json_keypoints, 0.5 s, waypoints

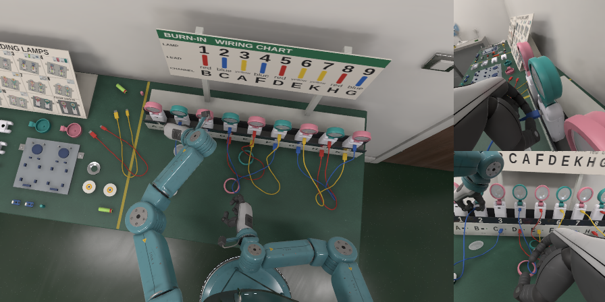R 401 156 130, 21 58 -79, 94 -34 0, 12, tips 18 28 107, 18 66 108, 7 43 74. L 661 366 131, 44 1 -90, 5 -100 2, 0, tips 15 -36 106, 19 -56 108, 7 -45 63. Base. Camera 292 151 1357, 24 3 -97, 14 -99 1
{"right": {"points": [376.1, 86.1, 224.6, 386.5, 161.2, 130.2, 416.5, 150.4, 130.3], "thumb": [17.8, 27.7, 106.8], "index": [17.6, 65.8, 107.7], "middle": [6.5, 43.3, 73.8]}, "left": {"points": [608.8, 365.1, 239.5, 661.6, 355.9, 131.6, 660.5, 375.9, 131.3], "thumb": [15.5, -35.5, 105.7], "index": [18.6, -55.7, 107.6], "middle": [6.5, -45.5, 63.1]}, "base": [0.0, 0.0, 0.000]}

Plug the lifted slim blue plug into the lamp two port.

{"right": {"points": [377.1, 86.0, 224.4, 387.5, 161.0, 130.0, 417.3, 150.3, 130.1], "thumb": [17.6, 27.1, 107.6], "index": [17.5, 65.8, 107.6], "middle": [6.6, 43.5, 73.2]}, "left": {"points": [614.9, 364.1, 240.1, 667.1, 354.6, 132.0, 666.0, 374.6, 131.6], "thumb": [20.2, -55.1, 93.6], "index": [22.9, -37.4, 95.6]}, "base": [0.1, 0.2, 0.000]}
